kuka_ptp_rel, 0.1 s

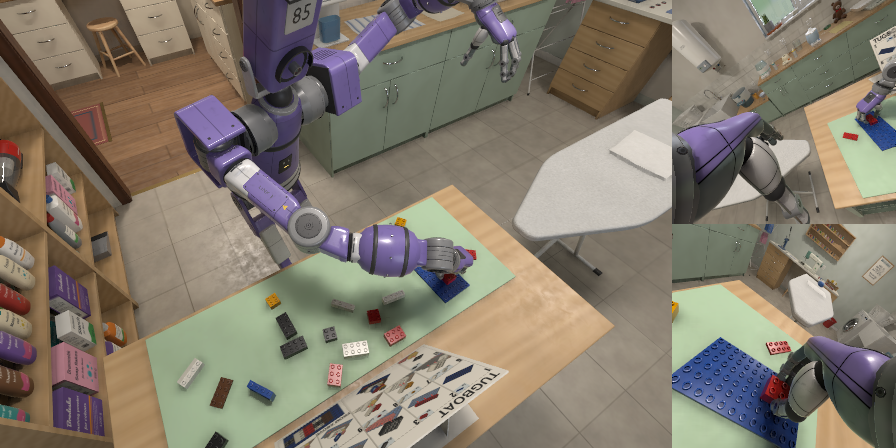R joints 97 0 -76 42 94 -58 -45, 606 101 910, 0 0 -100, 22 97 0, 26, tips 15 25 124, 23 66 125, 6 66 125, -10 42 56. L joints 35 109 25 98 107 -86 15, 402 420 1299, 0 0 -100, -100 0 0, 96, tips 15 12 123, 21 -106 124, 4 -106 125, -13 -107 122. Torso joints 451. Base. Camera 733 -429 1729, -45 42 -79, 71 71 -3

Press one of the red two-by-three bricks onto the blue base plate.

R: PTP_REL {A1 -0.25, A2 -0.18, A3 0.12, A4 -0.61, A5 0.04, A6 0.11, A7 -0.60}
R: GRIP(11.0)
